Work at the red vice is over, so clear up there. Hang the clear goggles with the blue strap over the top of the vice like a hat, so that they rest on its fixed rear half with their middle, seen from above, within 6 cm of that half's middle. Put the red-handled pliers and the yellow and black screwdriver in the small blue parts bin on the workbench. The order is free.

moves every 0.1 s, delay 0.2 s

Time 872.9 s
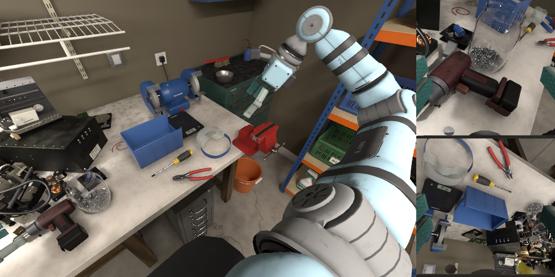C543 R533569363458590510468496405120e592549319 L372623290538529588591470471120e402601210

hold
R499500500
R497500498501498501500
R492499496501495502500e502497498
R485499493502492504500e502493497
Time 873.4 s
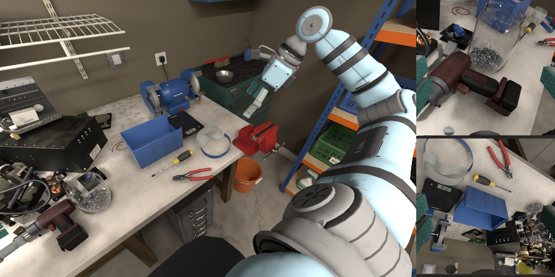C543 R533570363458590510468496405120e592549319 L372623290538529588591470471120e402601210

R479499490502490506500e502491496
R473498487502487508500e503490495
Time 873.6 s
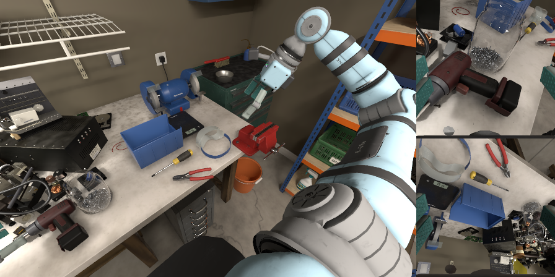C543 R531569361456589509473497404120e592549319 L372623290538529588591470470120e402601210

R467497483502485511500e501487496
R462497480502484513500e500485497
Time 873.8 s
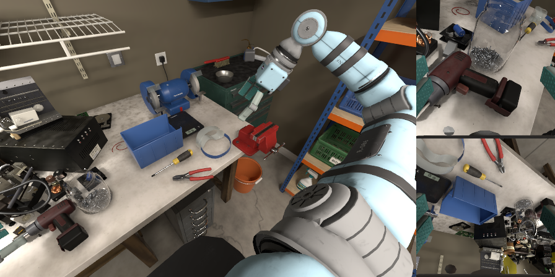C543 R526569359451587507480497402120e593547318 L372623290538529588591470471120e402601210

R458497476501484515500e499484498
R454496474501485517500e496482500
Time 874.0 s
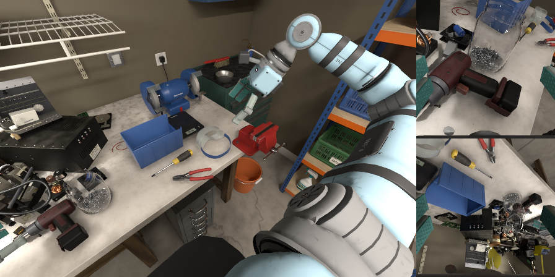C543 R519569355445583503492498400120e593543317 L372623290538529588591470471120e402601210

R452496473500487518500
R451498474499491519500
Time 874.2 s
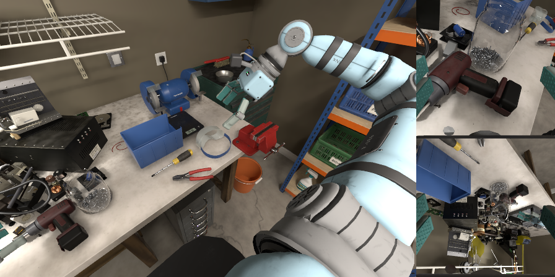C543 R510569350437578496504498400120e593539316 L372623290538529588591470471120e402601210

R452501478497496519500
R454504485493505519500
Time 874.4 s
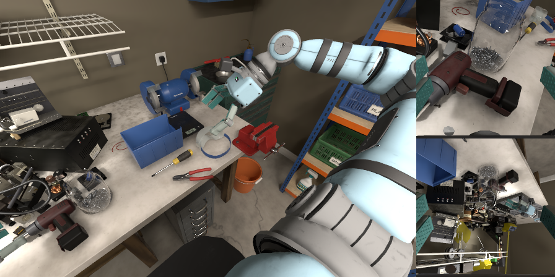C543 R500569344429570490513499401120e591533316 L372623290538529588591470471120e402601210

R458501500480522519500
R466490520457542522500
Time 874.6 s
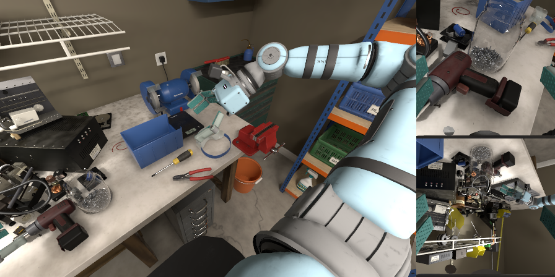C543 R490570339422561487515498401120e588527317 L372623290538529588591470471120e402601210

R482479537438551524500
R495475544428550527500
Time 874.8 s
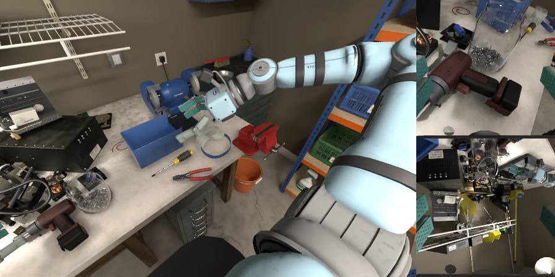C543 R481568342411545497488471405120e585526319 L372623290538529588591470471120e403601210

R504478546425544530500
R510486546424540532500
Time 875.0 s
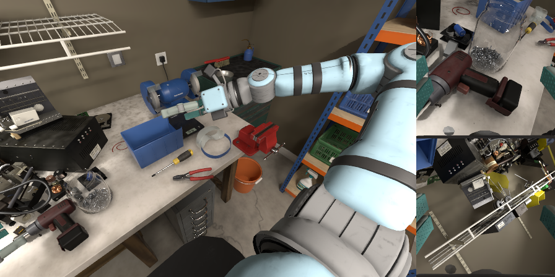C543 R479565348406533508471436429120e586529320 L372623290538529588591470471120e403601210

R514495544422537534500
R517504541422534535500e507538501
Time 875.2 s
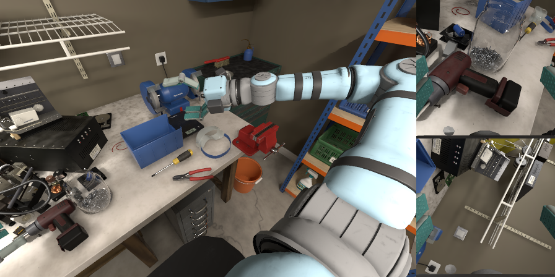C543 R480560358405521522475405484120e588535320 L372623290538529588591470470120e402601210

R519513537423532537500e504537501
R520522532422532539500e503537500 Le500498501
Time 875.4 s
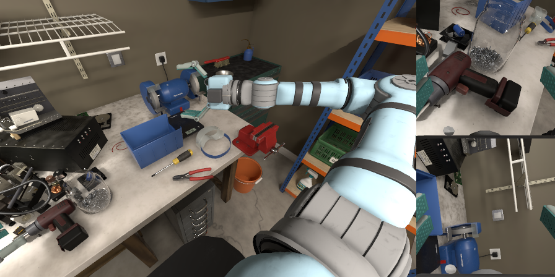C543 R484560369409515539510416553120e591546320 L372623290538529588591470470120e402601210

R519529525424530539500e501536499 Le500501500
R517536518424529538500
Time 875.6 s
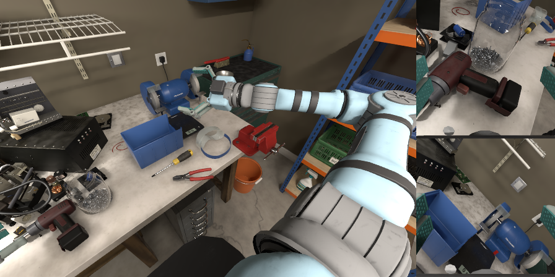C543 R487564374414515548535449579120e591550320 L372624290538529588591470470120e402601211

R513540509428527536500
R509542501430527534500
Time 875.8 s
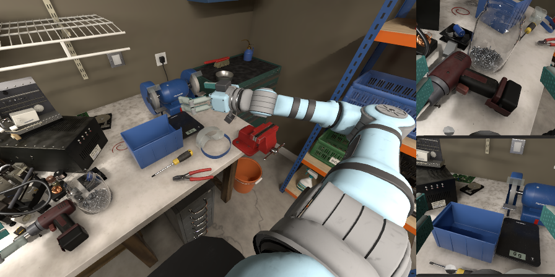C543 R491570379420520556559510580120e591557320 L372623290538529588591470470120e402601211

R509545497432528530500
R511550494433530524500
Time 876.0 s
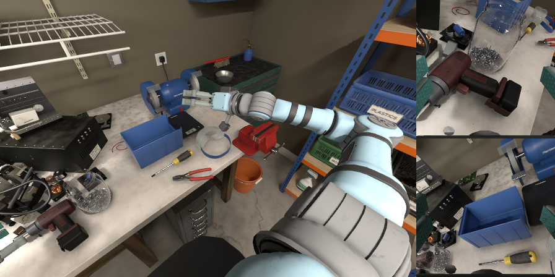C543 R493579380424530558562563548120e591564320 L372623290538529588591470471120e402601210

R514553492438530516500
R514549488447526507500
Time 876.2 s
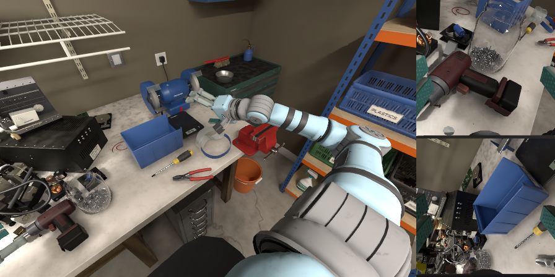C543 R495589380428542556550587498120e589571319 L372623290538529588591470471120e402601210

R512541484456520500500
R508534479462514496500
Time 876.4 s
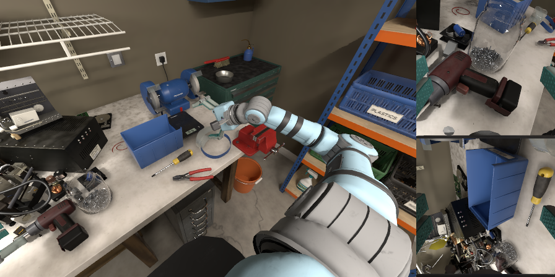C543 R498600378434558548535580451120e587578319 L372623290538529588591470471120e402601210

R505527476466510495500
R503520475472507495500
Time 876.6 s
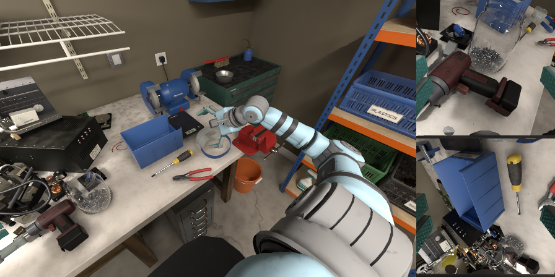C543 R500608374440571536526561425120e583583320 L372623290538529588591470471120e402601210

R502515475476505496500
R501511477479503496500
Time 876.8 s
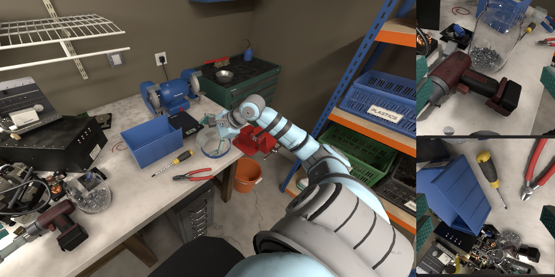C543 R501613369443579523522541412120e578588320 L372623290538529588591470471120e402601210

R501507481484502496500
R500504486488501496500
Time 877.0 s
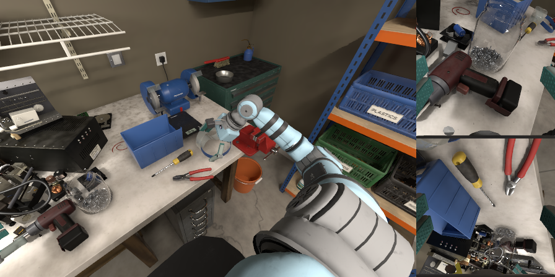C543 R501616364446583511520525405120e575590321 L372623290538529588591470471120e402601210

R500502491492500498500
R500501496
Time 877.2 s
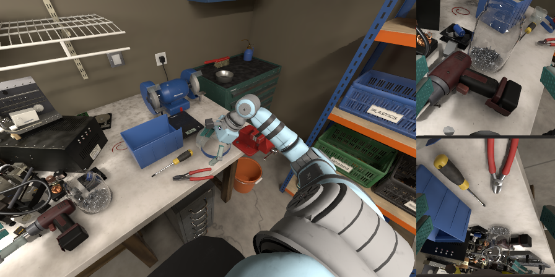C543 R501617360448585503519514403120e572592322 L372623290538529588591470471120e402601210

hold
R501500500500500499500
